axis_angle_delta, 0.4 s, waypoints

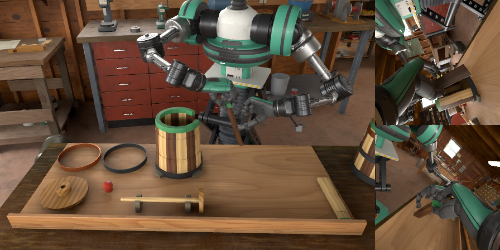R 432 106 1005, -28 30 -91, -59 69 41, 9, tips 16 37 125, 22 61 127, 4 61 128, -10 40 66, -21 39 60. L 398 141 925, 58 -68 -45, 76 65 0, 39, tips 15 -17 125, 24 -72 125, 6 -72 126, -10 -42 56, -22 -41 51. Base. Camera 1251 368 1440, -76 -39 -52, -45 90 -1

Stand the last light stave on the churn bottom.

right position: 0.2 -0.4 0.0; rotation: -0.85 -0.50 -0.15 1.7; gripper: 0.0; thumb: 0.0 1.4 -0.5; index: 0.0 -0.7 -0.2; middle: 0.0 -0.7 -0.3; ring: 0.0 0.0 0.0; little: 0.0 0.0 0.0
left position: -0.1 0.5 0.1; rotation: 0.01 0.61 0.79 0.2; gripper: 4.1; thumb: 0.0 -0.1 -0.1; index: 0.0 -0.2 0.0; middle: 0.0 -0.3 0.0; ring: 0.0 0.2 0.6; little: 0.1 0.2 0.8
base: 0.0 0.0 0.0
